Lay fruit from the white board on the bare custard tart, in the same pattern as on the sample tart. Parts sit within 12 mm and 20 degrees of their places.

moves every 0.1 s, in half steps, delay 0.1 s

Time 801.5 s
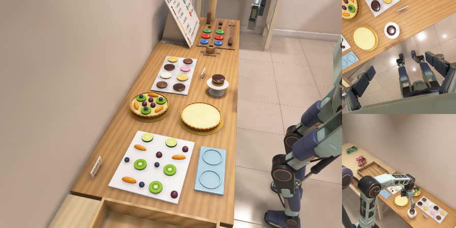C541 R581585478499600500544500590138e657475458

hold
B501502501
B505506504
B510511508
B514517512
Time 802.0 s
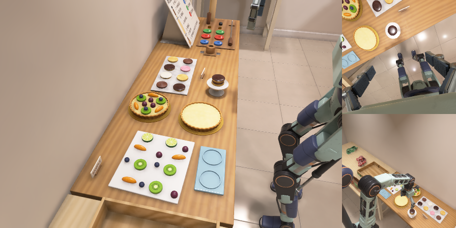C541 R578585475499600500543501590138e654475457

B518523515
B521527517
B524531520
B527534522
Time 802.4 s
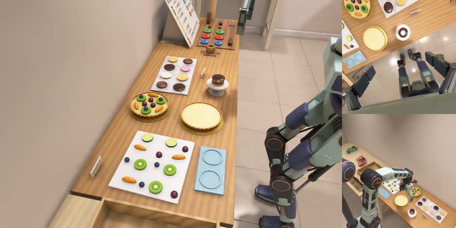C541 R564585463499600500538501593138e641475449

B528536524
B528536524
B528536524
B528535523
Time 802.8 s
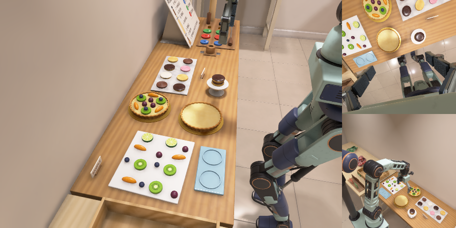C541 R546585446499600500531500595138e623475437

B526533522
B524530520
B521526518
B517521514
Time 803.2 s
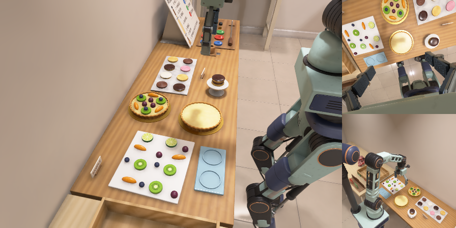C541 R531585430499600500525500597138e609475426

B513516511
B508510507
B504505503
hold
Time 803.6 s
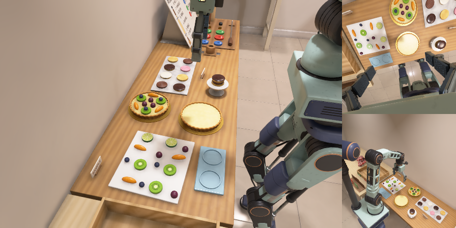C541 R526585423499600500523500597138e604475421

hold
hold
hold
R494502482500500500460
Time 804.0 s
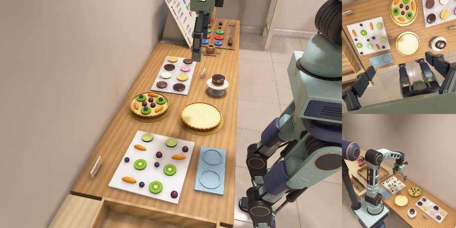C541 R526585424499600500523500597138e604475421

R488502461500500500460
R482508439500500500460
R477514422500500500460
R473524408500500500460
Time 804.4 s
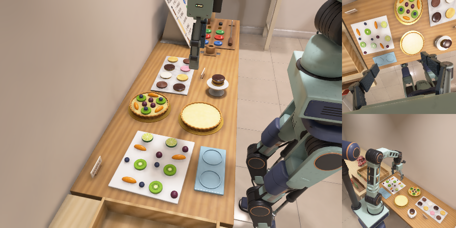C541 R523586411500600500523500597107e599476419

R471532402500500500460
R471542402500500500460
R472548403498498501460
R472556406498498501471
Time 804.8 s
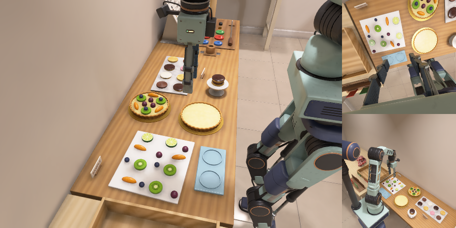C541 R516595390500600500523500597048e588480412

R473562410
R475570416
R478576421
R480580427
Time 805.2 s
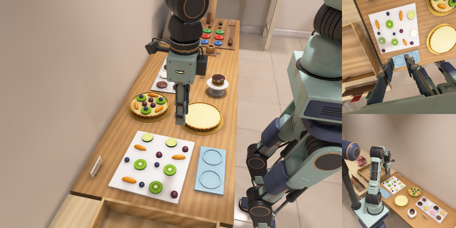C541 R511610371500600501522499597034e574489402

R480586433
R483592440
R486596448
R487598460
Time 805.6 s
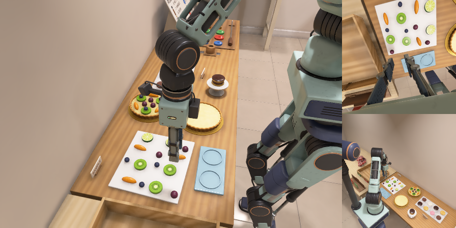C541 R507630358501600500522499597034e563502391

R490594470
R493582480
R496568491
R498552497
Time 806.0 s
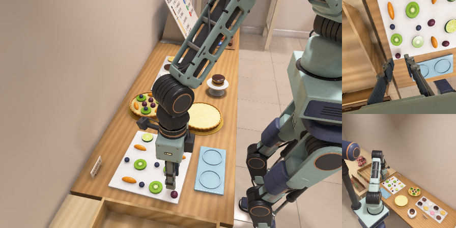C541 R506648353500600500522500597034e556514385

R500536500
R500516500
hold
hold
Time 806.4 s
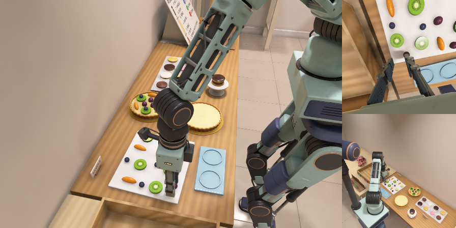C541 R506653352500600500522500597034e554517383

hold
hold
R501500512
R504500525
R506500531
